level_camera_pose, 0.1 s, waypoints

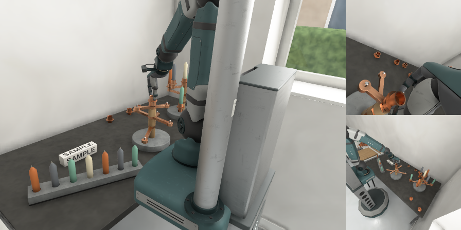R -66 344 986, 0 100 0, -36 0 93, 19, tips 14 23 124, 17 70 125, 7 45 70. Base. Camera 1342, 3 40 92, 100 -7 0
R484586496500600500464500593019t500500500i500500500m500500500 B500500500

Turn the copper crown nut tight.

R484586497501600500463500593006t484510500i515491500m500500499
